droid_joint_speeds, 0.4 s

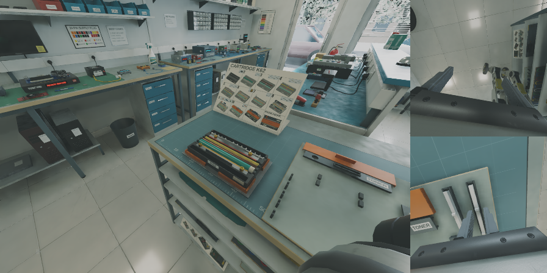R joints 103 125 -100 59 83 -87 2, 8 -748 34, 0 0 -100, -92 -39 0, 23. L joints 2 112 10 113 115 -91 25, 334 390 220, 0 0 -100, 0 -100 0, 110. Torso joints 425. Base. Head -25 37. Camera 119 -37 432, 72 -34 -60, -42 -91 0

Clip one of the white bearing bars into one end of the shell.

[0.01, 0.00, -0.01, 0.00, 0.00, 0.01, 0.00, 1.00, 0.00, 0.00, 0.00, 0.00, 0.00, 0.00, 0.00, 0.00, 0.000, 0.000, 0.000, 0.000, 0.00, 0.00]
